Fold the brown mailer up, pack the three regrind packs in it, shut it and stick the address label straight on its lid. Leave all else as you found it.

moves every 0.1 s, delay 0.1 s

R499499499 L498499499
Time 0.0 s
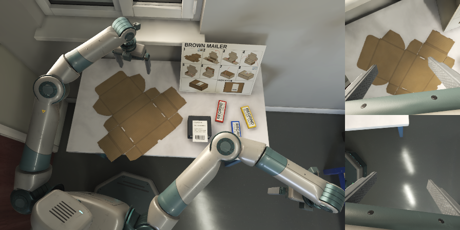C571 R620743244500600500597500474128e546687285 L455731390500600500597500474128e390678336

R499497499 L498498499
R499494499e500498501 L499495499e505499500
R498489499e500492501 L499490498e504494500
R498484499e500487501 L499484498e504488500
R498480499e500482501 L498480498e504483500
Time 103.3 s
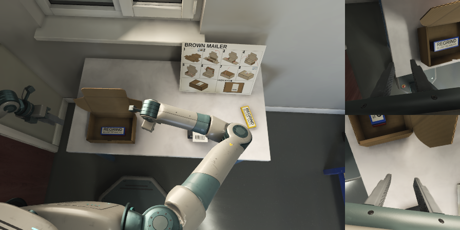C571 R478762331498599512540490591057e559699294 L361754328524597499597476496040e281690272

R567497503503513502500
R567498503502514502500
R567499503502513503500
R567499503502513503500
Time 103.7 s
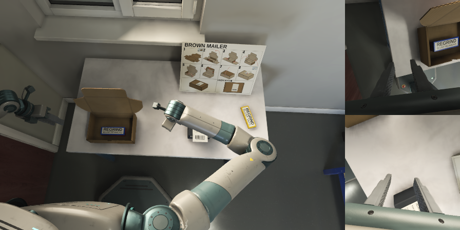C571 R501762332498599516554488583057e576693278 L361754328524597499597476496040e281690272

R568500503502513503500
R567500503502514503500
R567501504502514503500
R566501504502513503500
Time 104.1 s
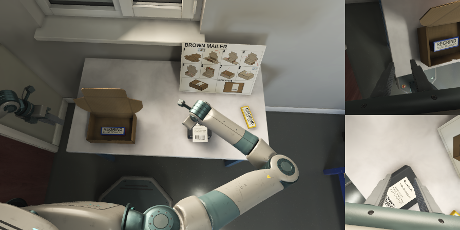C571 R528762334496598519569489572057e588685262 L361754328524597499597476496040e281690272

R566502504502513503500e516478469
R566502504501513504500
R567503505501513504500
R567503506501513503500
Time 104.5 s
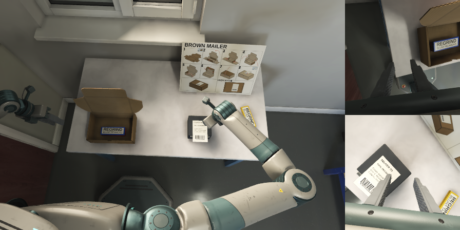C571 R551763335495598521580492560057e594678250 L361754328524597499597476496040e281690272

R566505506502513503500
R566505506502513503500
R566507506502513503500
R565507507502512503500
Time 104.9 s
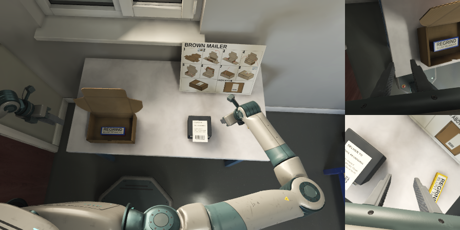C571 R574765338494597523588495546057e596674243 L361754328524597499597476496040e281690272

R564510508502512503500
R564512508501512503500
R558515508501511503500
R547517508501509502500
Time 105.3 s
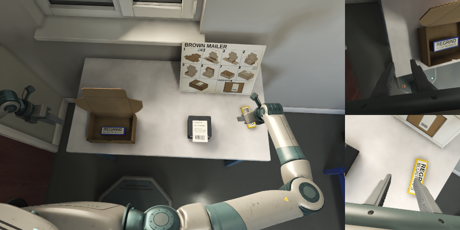C571 R597769341493597525594499533057e596675243 L361754328524597499597476496040e281690272

R532519508501507501500
R517520507e493512517
R507516505501502500500e494510512
Re497504508
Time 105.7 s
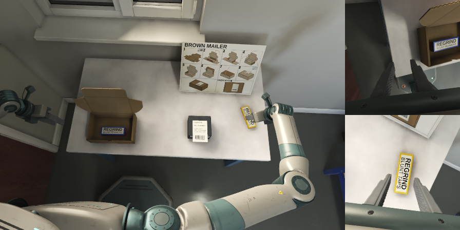C571 R608776344492596526597501526057e594680248 L362754328524597499597476496040e281690272

hold
hold
hold
hold
R498515504500501500507
